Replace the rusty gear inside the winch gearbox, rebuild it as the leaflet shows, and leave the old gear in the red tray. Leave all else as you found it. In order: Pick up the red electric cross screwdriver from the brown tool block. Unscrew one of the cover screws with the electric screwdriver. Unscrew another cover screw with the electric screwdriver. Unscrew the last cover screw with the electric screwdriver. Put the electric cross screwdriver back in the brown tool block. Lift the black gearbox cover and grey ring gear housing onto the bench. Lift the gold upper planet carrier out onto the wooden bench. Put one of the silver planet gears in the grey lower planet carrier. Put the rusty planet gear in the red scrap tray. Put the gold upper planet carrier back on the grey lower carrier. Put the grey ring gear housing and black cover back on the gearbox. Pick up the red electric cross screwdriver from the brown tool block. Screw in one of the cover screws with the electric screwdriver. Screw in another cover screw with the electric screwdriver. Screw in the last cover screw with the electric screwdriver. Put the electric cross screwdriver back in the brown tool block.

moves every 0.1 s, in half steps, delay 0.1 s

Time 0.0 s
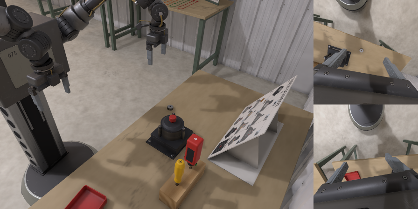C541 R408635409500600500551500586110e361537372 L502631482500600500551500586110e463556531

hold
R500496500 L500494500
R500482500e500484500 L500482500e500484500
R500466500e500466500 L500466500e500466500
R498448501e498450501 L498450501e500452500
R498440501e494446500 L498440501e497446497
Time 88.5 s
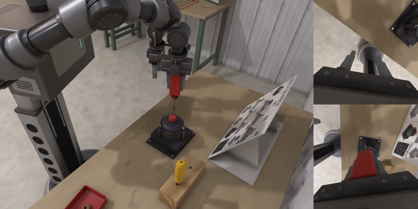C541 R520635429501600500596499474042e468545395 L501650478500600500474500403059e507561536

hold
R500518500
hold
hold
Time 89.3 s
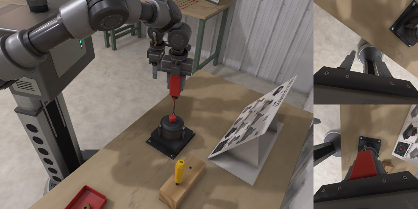C541 R520635429500600500596500474042e468546395 L502650478500600500474500403059e507561536

hold
R500518500
hold
R500518500
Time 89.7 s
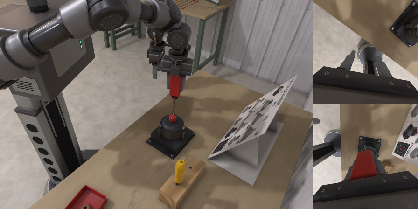C541 R520635429500600500596500474042e468546395 L502650478500600500474500403059e507561536

hold
hold
R501518502
hold
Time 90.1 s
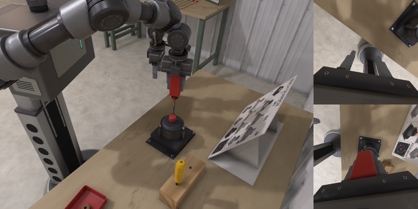C541 R520635429500600500596500474042e468546395 L502650478500600500474500403059e507561536

hold
R500518500
hold
hold
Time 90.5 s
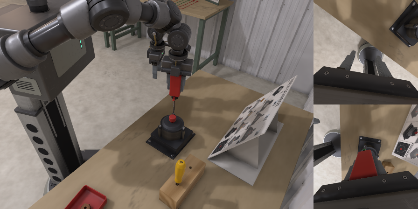C541 R520636429500600500596500474042e468546395 L502650478500600500474500403059e507561536

hold
hold
hold
hold
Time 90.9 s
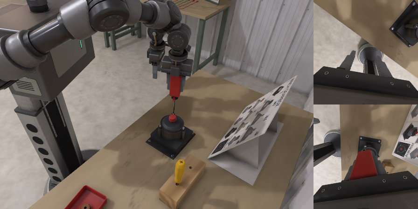C541 R520636429500600500597500474042e468546395 L502650478500600500474500403059e507561536

hold
hold
hold
R502508499
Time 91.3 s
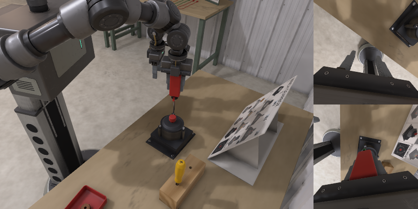C541 R520636429501600499597499476042e468546395 L502650478500600500474500403059e507561536

R502500499
R502496499501502502500
R502490499501498502500
R500476500
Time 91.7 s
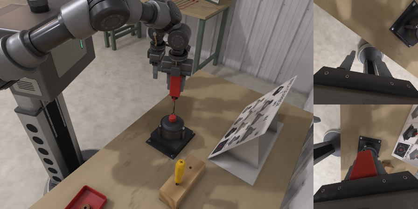C541 R520636429500600500597500476042e468546395 L502650478499600500474500403059e507561536

R501462497
R505462490
R513472475500502500500
R525484454500504500500
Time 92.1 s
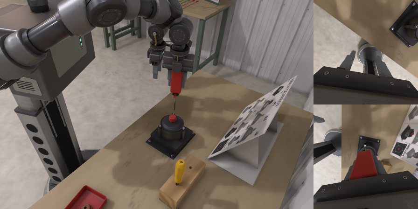C541 R521630428500600500597500476042e467543395 L502650478499600500474500403059e507561536

R536492436500504500500
R535498420500504500500e510518463
R527502418
R517504428
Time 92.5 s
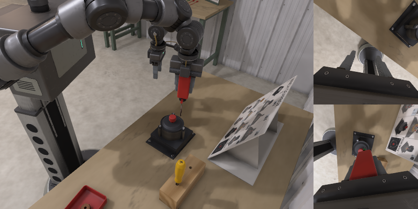C541 R527629416500600500597500474042e467544392 L502650478499600500474500403059e507561536

R509506450e507516470
R505512474
R501520490
R499524498
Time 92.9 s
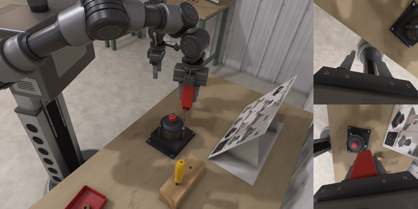C541 R529630407500600500596500474042e469548385 L502650478499600500474500403059e507561536

R498522501
R498520501
R498520501
R500518500
